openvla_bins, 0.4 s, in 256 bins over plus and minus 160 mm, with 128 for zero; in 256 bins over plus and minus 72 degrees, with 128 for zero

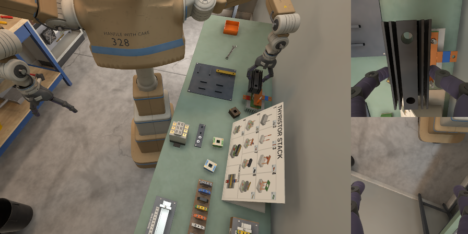R -487 -20 749, 1 52 86, 99 -10 6, 126, tips 0 -74 146, 0 74 147. L 430 -204 977, 0 51 86, 96 24 -14, 52, tips 0 34 146, 0 -34 147. Base. Camera 918, -1 -52 -86

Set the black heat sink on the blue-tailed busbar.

128 128 128 128 128 128 255 128 128 128 128 128 128 154 146 120 128 128 129 75 128 128 128 128 128 128 128 128 128
